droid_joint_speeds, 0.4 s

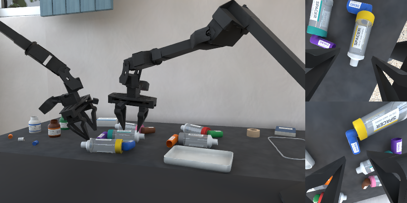R joints 58 44 57 -5 71 61, 383 7 877, 15 8 -99, 4 100 8, 44. L joints 52 13 115 0 31 149, 327 125 867, 22 -28 -93, -97 -14 -19, 66. Camera -369 -242 1060, 97 23 -12, 23 -97 1

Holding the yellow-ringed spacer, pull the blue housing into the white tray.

[-0.01, 0.12, 0.04, 0.04, -0.18, -0.07, 0.33, 0.02, 0.20, -0.04, -0.04, -0.16, 0.09, 0.00]
